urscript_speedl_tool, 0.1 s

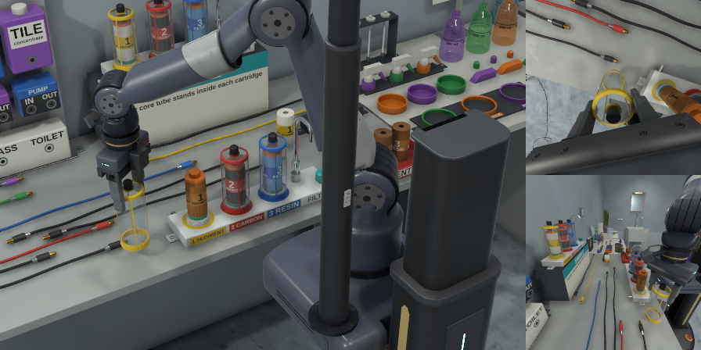R -275 995 1347, 0 100 0, 43 0 90, 57. Base. Camera 1949, -1 58 82, 100 2 0

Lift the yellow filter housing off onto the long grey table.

speedl(in_tool([0.004, 0.002, 0.010, 0.00, 0.00, 0.00]), a=5)
rq_move(145)
set_base([0.000, 0.000, 0.00])
